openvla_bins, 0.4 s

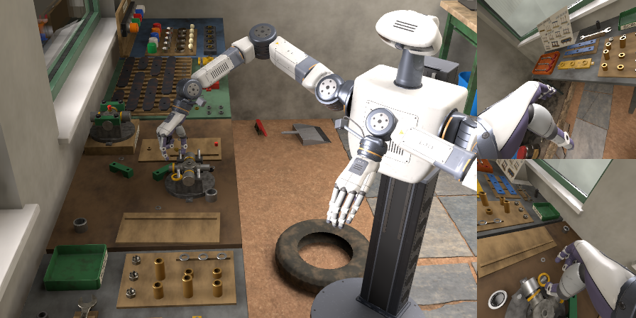R -213 -17 1776, 14 92 36, -80 31 -50, 30, tips 15 15 124, 15 78 126, 6 43 74, -10 40 66, -22 39 59. L 260 121 1299, -1 85 53, 66 -39 64, 96, tips 15 12 123, 21 -106 124, 4 -106 125, -13 -107 122, -28 -104 102. Base. Camera 1085, 1 -85 -52

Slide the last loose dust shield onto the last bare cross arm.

127 138 133 109 73 67 81 128 128 128 128 128 128 128 128 128 128 128 128 128 128 128 128 128 128 128 128 128 255 128 128 128 128 128 128 128 128 128 128 128 128 128 128 128 128 128 128
